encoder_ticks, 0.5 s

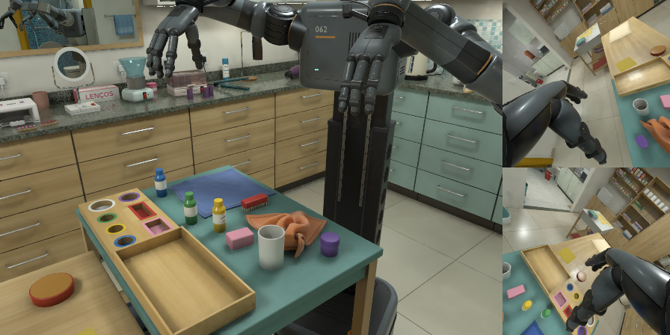R joints 76 98 -58 134 79 -70 61, 529 -237 417, 0 0 -100, 100 0 0, 96, tips 17 -13 122, 29 106 123, 6 107 125, -18 107 121. L joints 38 53 -21 140 49 -109 61, 488 161 378, 0 0 -100, -100 0 0, 96, tips 17 13 122, 29 -106 123, 6 -107 125, -18 -107 121. Torso joints 729. Base. Camera 1198 367 544, -78 -49 -39, -53 85 -2
2911,3160,1383,3571,2947,1251,2742,96,17,-13,122,29,106,123,6,107,125,-18,107,121,2482,2651,1809,3643,2601,809,2745,96,17,13,122,29,-106,123,6,-107,125,-18,-107,121,729,0,0,2048

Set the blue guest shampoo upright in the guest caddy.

2912,3158,1383,3571,2946,1248,2743,96,17,-13,122,29,106,124,6,107,125,-18,107,121,2480,2652,1811,3643,2601,811,2744,96,17,13,122,29,-106,123,6,-107,125,-18,-107,121,729,20,-2,1885
